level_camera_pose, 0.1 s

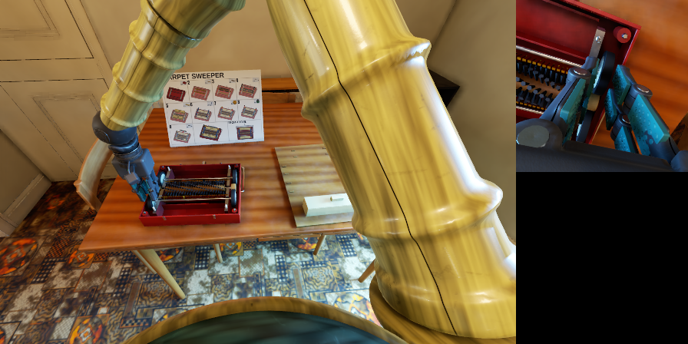R -335 507 431, -1 100 -1, -100 -1 -8, 20. Base. Head -8 44. Camera 1371, 0 70 71, 100 0 0
R416627358499600499400499492020 B500500500 E500500

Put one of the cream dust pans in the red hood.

R424621358499600500402499478025
